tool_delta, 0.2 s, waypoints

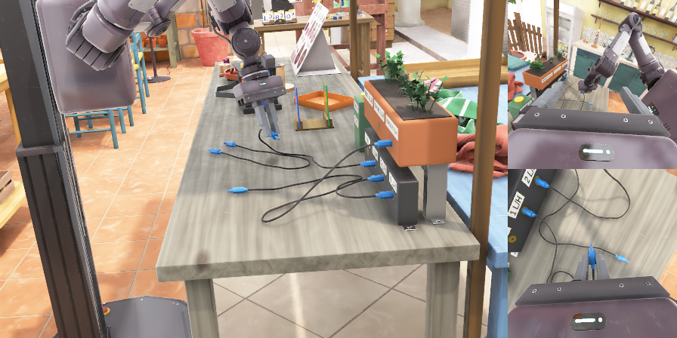R 9 405 1293, 20 92 -34, -86 0 -51, 13. L -42 107 1617, 15 19 -97, -97 -18 -19, 110. Base. Camera 1342, -3 36 93, 100 8 0

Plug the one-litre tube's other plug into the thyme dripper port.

R547472510514503467487 L500500500500500500500 B499500499
